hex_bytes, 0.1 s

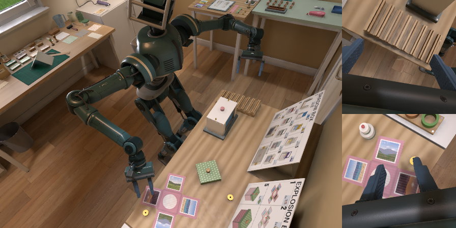R -205 857 297, 11 79 -60, -98 0 -17, 45. L 351 831 948, -18 82 -54, -94 1 33, 110. Base. Camera 1011, -9 77 63, 99 12 0

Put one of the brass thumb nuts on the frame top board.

7A086A90178280D896969800800800800800800006800800800
